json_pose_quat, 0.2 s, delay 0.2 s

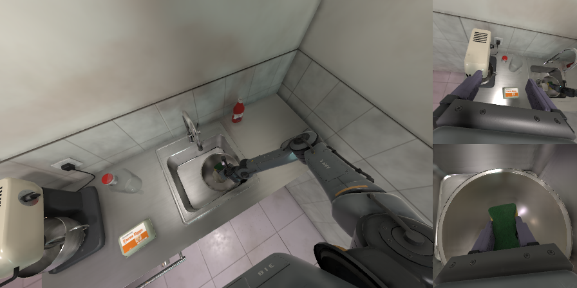R 448 -182 861, 49 10 -87, 20 -98 0, 46. L 273 513 1494, 71 -9 -70, -7 -100 5, 94. Base. Head -27 63. Camera 216 -28 1785, 40 -20 -89, -45 -89 0
{"right": {"position": [0.448, -0.182, 0.861], "rotation": [0.026, -0.961, -0.099, -0.256], "gripper": 0.046}, "left": {"position": [0.273, 0.513, 1.494], "rotation": [0.037, 0.923, -0.022, 0.383], "gripper": 0.094}, "base": [0.000, 0.000, 0.000], "head": [-0.467, 1.106]}

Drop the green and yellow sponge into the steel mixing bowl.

{"right": {"position": [0.451, -0.171, 0.798], "rotation": [0.026, -0.961, -0.099, -0.255], "gripper": 0.043}, "left": {"position": [0.273, 0.513, 1.493], "rotation": [0.038, 0.923, -0.022, 0.383]}, "base": [0.000, 0.000, 0.001], "head": [-0.465, 1.106]}
